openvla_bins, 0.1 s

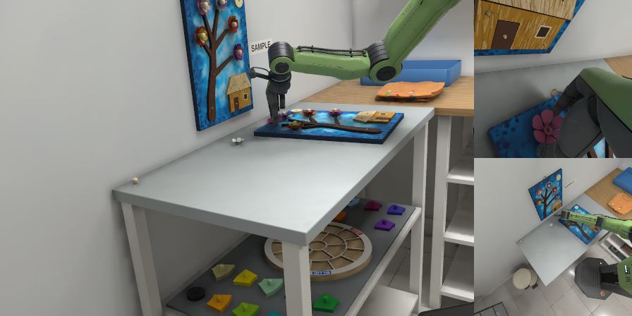R 114 -119 1384, 7 95 32, -2 -31 95, 25, tips 15 19 124, 16 73 125, 6 44 71, -10 40 64. Base. Camera 379, -10 -94 -32

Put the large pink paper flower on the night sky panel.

128 128 128 128 128 128 72 128 127 128 128 129 128 128 128 128 128 128 128 128 128 128
